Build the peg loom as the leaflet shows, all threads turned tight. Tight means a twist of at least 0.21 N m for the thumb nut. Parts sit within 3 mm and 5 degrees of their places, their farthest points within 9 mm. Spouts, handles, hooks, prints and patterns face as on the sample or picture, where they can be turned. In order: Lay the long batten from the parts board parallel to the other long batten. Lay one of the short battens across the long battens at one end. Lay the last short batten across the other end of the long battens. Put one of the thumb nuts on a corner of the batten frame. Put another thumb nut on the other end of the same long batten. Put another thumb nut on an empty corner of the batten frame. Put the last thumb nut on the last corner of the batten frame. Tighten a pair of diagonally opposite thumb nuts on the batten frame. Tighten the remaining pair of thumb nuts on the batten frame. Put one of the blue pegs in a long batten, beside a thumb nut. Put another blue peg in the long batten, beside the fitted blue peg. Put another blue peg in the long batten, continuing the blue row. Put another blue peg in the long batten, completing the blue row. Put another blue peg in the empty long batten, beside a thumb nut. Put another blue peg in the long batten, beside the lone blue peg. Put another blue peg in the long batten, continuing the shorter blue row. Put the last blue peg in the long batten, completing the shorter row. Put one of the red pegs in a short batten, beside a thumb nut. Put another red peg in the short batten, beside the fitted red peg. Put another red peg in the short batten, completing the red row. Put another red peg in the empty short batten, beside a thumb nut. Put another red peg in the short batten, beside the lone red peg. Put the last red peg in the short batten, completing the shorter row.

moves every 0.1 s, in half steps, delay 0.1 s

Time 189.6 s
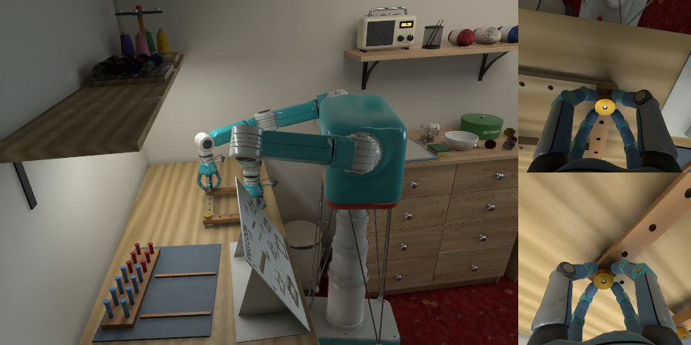C526 R438685600500600500513500401033t500477623i522500622m500523623r476500623e505623628 L488686546500600500591500458033t500523623i523500623m500477623r477500623e490592486

R503496501499394503500 L503498501500392500500
R503496501499396503500 L503498501500392500500e501492508
R503498501499396503500 L502496499500392500500
R502498499500394500500 L502496499500392500500
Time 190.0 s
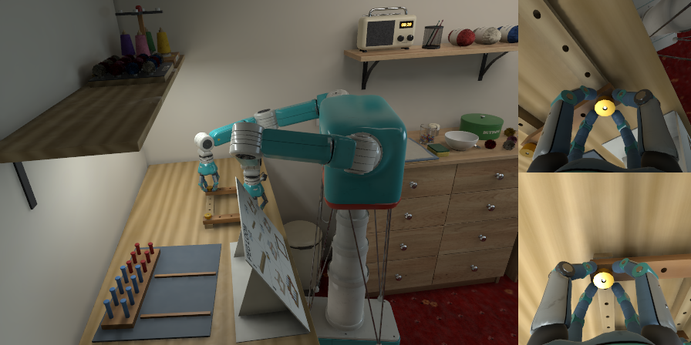C526 R438685600500600500579500438034t500476623i524500623m500524623r476500623e504622628 L488686546500600500594500535034t500524623i524500624m500477623r476500623e490590488

R502498499500394500500 L502498499500392500500
R501496497498396501500 L502498499500394500500e502488506
R501496502499396503500 L502498499501394502500
R503496501499394503500 L503496501501392502500
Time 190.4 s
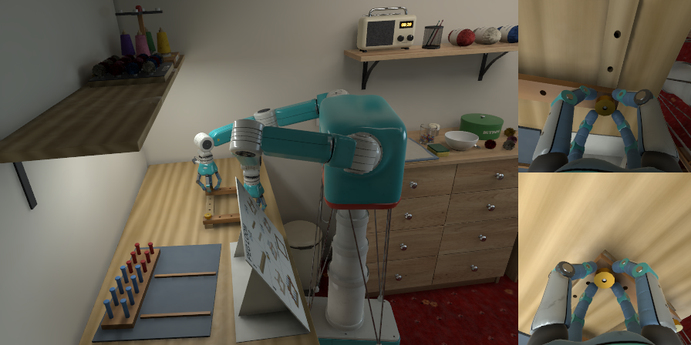C526 R438685600501600500599499512034t500476623i524500623m500524623r477500623e504621627 L488686546500600500540500592034t500524623i524500624m500477623r476500623e490589489

R502496499499394503500 L502498499500392500500
R502496499498396501500 L500498500500392500500
R500496500500396500500 L500496500500392500500e504484509
R502496499501396502500 L502496499500392500500
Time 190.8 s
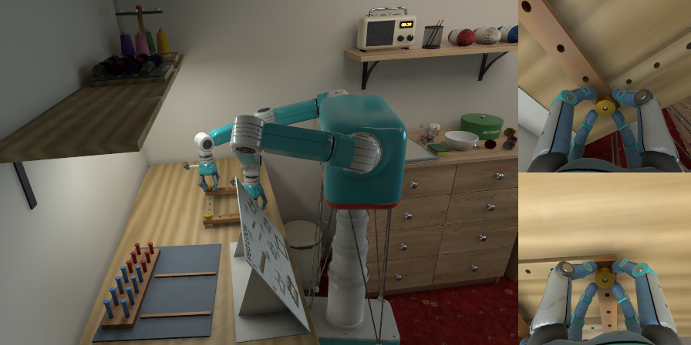C526 R438685600500600500562500578034t500476623i524500623m500524623r477500623e504621628 L488686546500600500462500592034t500524623i524500624m500477623r476500623e491587490

R504496498499394503500 L504498498500392500500
R503498501498394501500 L503498501500392500500
R501498502498396501500 L503498501500394500500
R502498499499396503500 L502498499500392500500e507482517
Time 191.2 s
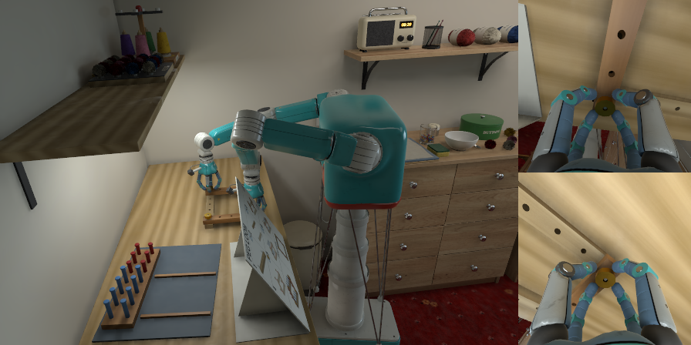C526 R438685600500600500489500599034t500476623i524500623m500524623r477500623e504620628 L488686546500600500407500537034t500524623i524500624m500477623r476500623e491584492

R502496499499394503500 L502496499500392500500
R503496501500394500500 L503496501500394500500
R502496499500396500500 L502498499500400500500
R502498499499396503500 L502498499500436500500
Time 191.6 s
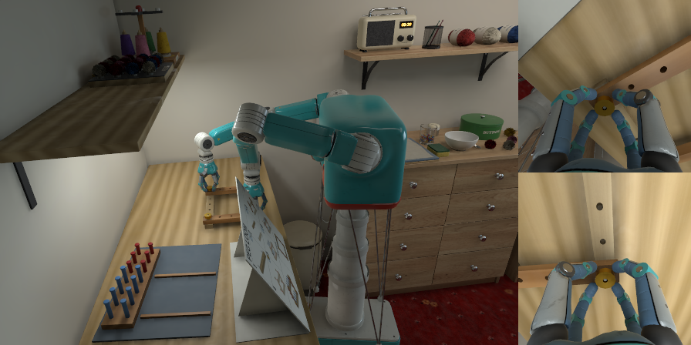C526 R438685600500600500422500563034t500476623i524500623m500524623r477500623e504620628 L488686546500600500409500460034t500524623i524500624m500477623r476500623e493580496

R500496500499402503500
R503496501500438500500 L502496499500496500500
R502496499500478500500
L502498499
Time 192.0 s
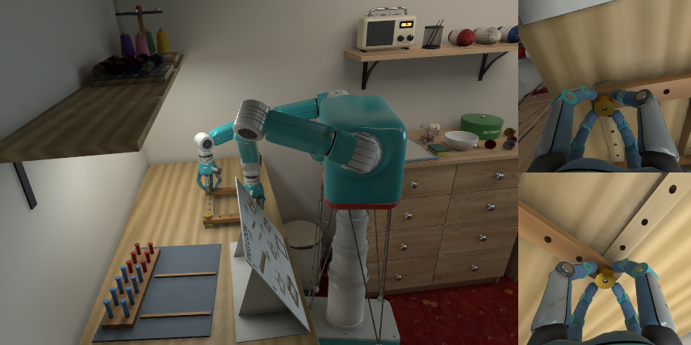C526 R438685600500600500400500503034t500476623i523500623m500524623r477500623e504620628 L488686546500600500424500435034t500524623i524500624m500477623r476500623e494579497

hold
R502498499500500500500
hold
Rt500505500i494500500m500495500r505500500 Lt500495500i494500500m500505500r506500500
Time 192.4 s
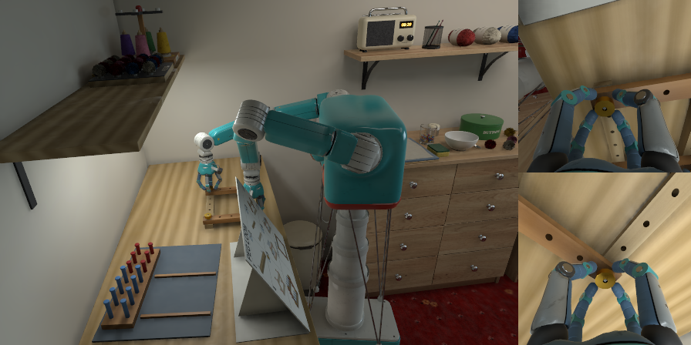C526 R438685600500600500400500502034t500476623i523500623m500524623r477500623e504620628 L488686546500600500424500435034t500524623i524500624m500477623r476500623e494579497

L501498502500502500500
Rt500505500i494500500m500495500 Lt500494500i494500500m500505500r506500500
R501498497t500505500i494500500m500495500r505500500 Lt500494500i493500500m500506500r506500500
Rt500505500i499500500m500499500r501500500 Lt500495498i491500497m500507497r508500497
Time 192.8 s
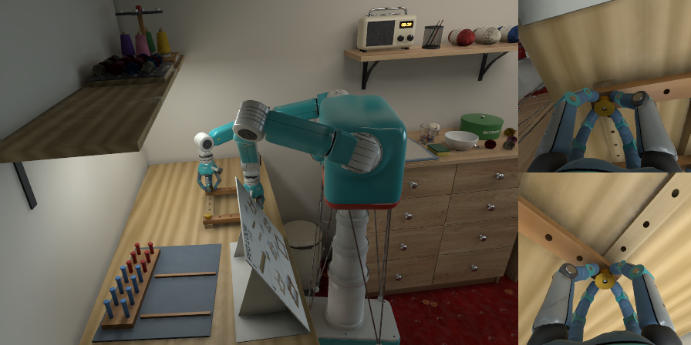C526 R438685600500600500400500501026t500481623i519500624m500520623r480500623e504620628 L488686546500600500423500436026t500519624i520500624m500480624r480500624e493579497

Rt500501500i497500499m500498499r502500499 L502498499500498500500t500485491i477500486m500522487r522500487
R502498499500524500500t500510494i483500490m500483491r517500491 L502498499500520500500t500476484i466500474m500534475r534500475
R502498499502568499500t500520488i470500480m500470481r530500481 L503498501501560502500t500474482i463500470m500536472r537500471
R502498499502598499500t500526482i464500471m500463472r537500472e503510497 L500496500501590502500i464500472m500535473r535500472
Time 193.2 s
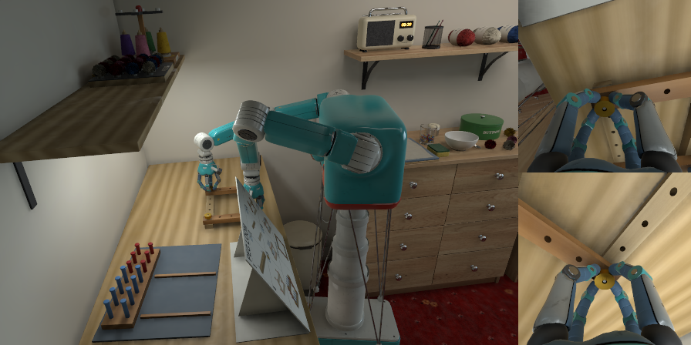C526 R438685600500600500400500508023t500483623i517500623m500519623r481500623e504620628 L488686546500600500420500440021t500517623i517500623m500482623r483500623e493580497

R502496499500606500500i465500472m500465473r535500473 L500496500500598500500i465500473r535500473
R503496501500608500500i465500473 L500496500500598500500t500476484
R503494501502608499500t500524484r535500474 L503496501501598502500
R502494499499610498500 L503496501501600502500
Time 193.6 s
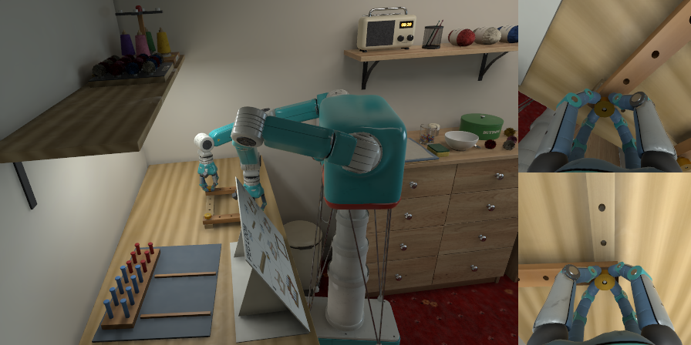C526 R438685600500600500433500574020t500484622i516500622m500517622r483500622e504621627 L488686546500600500400500505020t500516622i517500623m500483622r483500623e492583494

R502496499500610500500 L502496499500600500500
R502496499500608500500 L500496500500598500500e498508494
R502496499501608497500 L502496499500598500500
R504496498499610498500 L503494501500600500500
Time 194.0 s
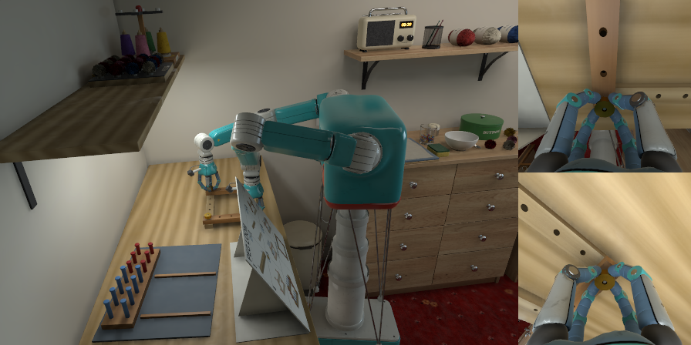C526 R438685600500600500508500600020t500484622i516500622m500517622r483500622e504621628 L488686546500600500429500571020t500516622i517500623m500483622r483500623e491586491

R504496498500610500500 L502496499500600500500
R504496500502608499500 L500496500501600502500
R504496498501608497500 L501496502501600502500
R504496498499584498500 L501496502500576500500
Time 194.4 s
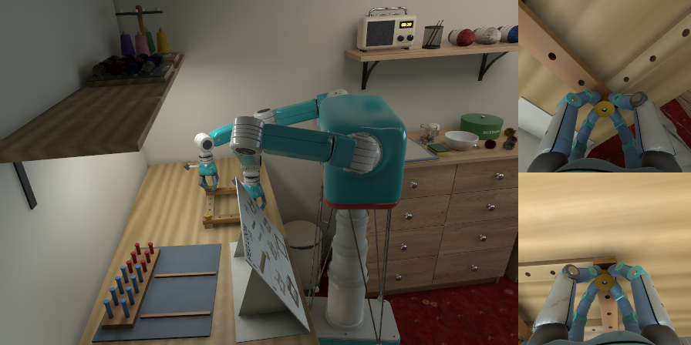C526 R438685600500600500578500563020t500484622i516500622m500517622r483500622e504622628 L488686546500600500496500600020t500516622i517500623m500483622r483500623e490588489

R504496498500542500500 L500496500500538500500
R504496498500512500500
hold
hold
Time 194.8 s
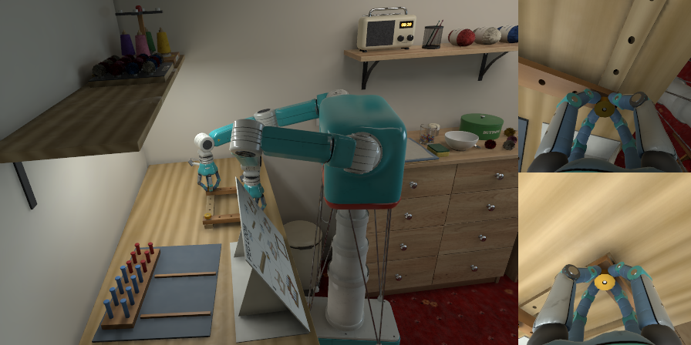C526 R438685600500600500596500529020t500484622i516500622m500517622r483500622e504622628 L488687546500600500531501595020t500516622i517500623m500483622r483500623e490589488

hold
R501496497
L503494501
R502496499
L502496499
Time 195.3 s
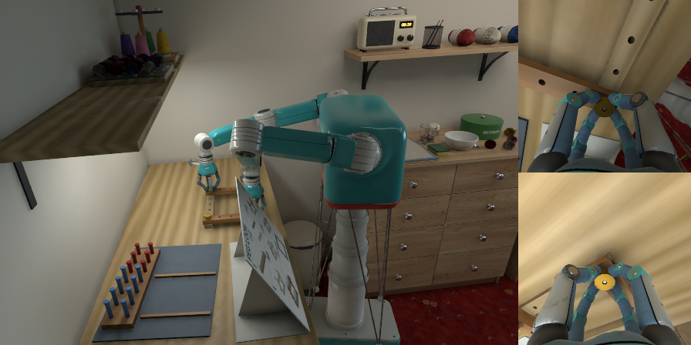C526 R438685600500600500596500529020t500484622i516500622m500517622r483500622e504622627 L488686546500600500530500595020t500516622i517500623m500483622r483500623e490589488

L502496499
hold
hold
hold
hold
L503494501
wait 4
L502496499
R501496502t500524483i466501474m499465474
L504496498
hold
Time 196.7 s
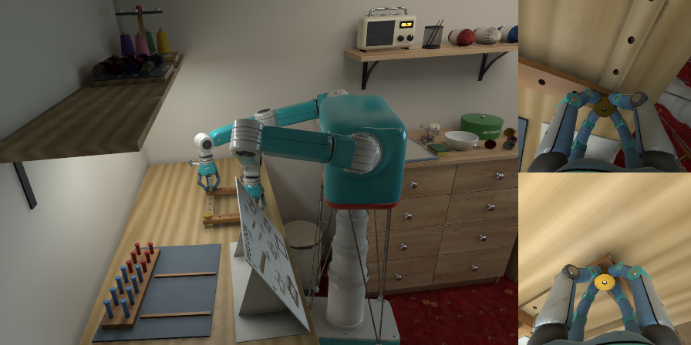C526 R438685600500600500596500529020t500484622i516500622m500517622r483500622e504622627 L488686546500600500530500595020t500516622i517500623m500483622r483500622e490589488

hold
hold
L503494497
hold
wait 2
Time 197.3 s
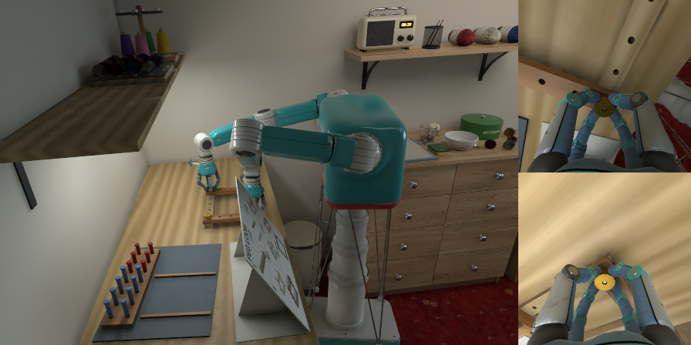C526 R438685600500600500596500529019t500485622i515500622m500517622r483500622e504622627 L488686546499600500530500595020t500516622i517500623m500483622r483500622e490589488

R502496504
hold
L503496497
R500496504i466501475m499465474r535501473
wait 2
R502496504500524500500 L504498498500524500500e501496502
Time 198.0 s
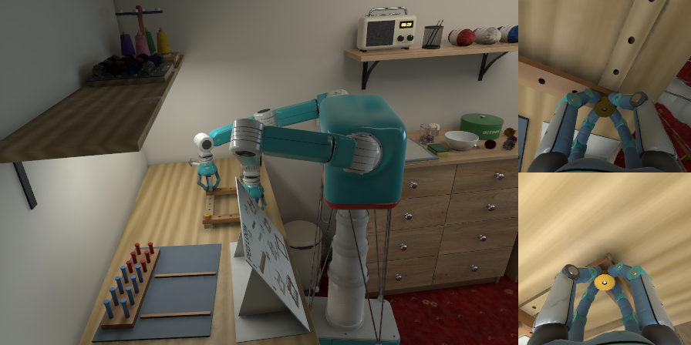C526 R438685600500600500596500529019t500485622i515500622m500517622r483500622e504622627 L488686546499600500530500595020t500516622i517500623m500483622r483500622e490589488

R502496504500546500500 L504496498500546500500
R502496504502556499500 L504496500499556498500
R501496502502558499500 L504496498499558498500
R501496502500558500500 L504496498500558500500
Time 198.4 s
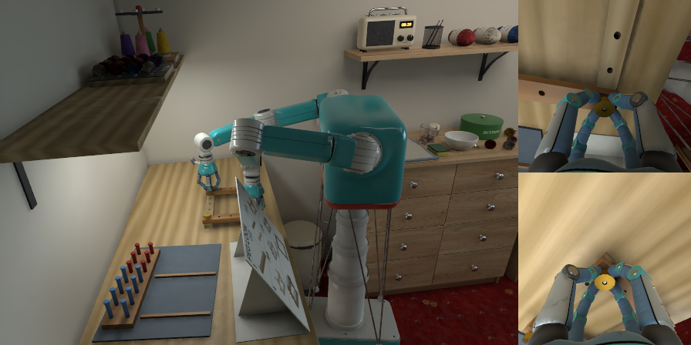C526 R438685601500600500600500503019t500485622i515500622m500517622r483500622e504622627 L488686546500600500554500584020t500516622i517500623m500483622r483500622e490589488

R501496502500558500500i466501475m499465473r535501473 L504496498500556500500
R501496502500558500500 L504496500500556500500
R501496502500558500500t500523484i466501475m499465473r535501473 L504496498500558500500
R501496502500558500500i466501475m499465473r535501473 L504496498500558500500
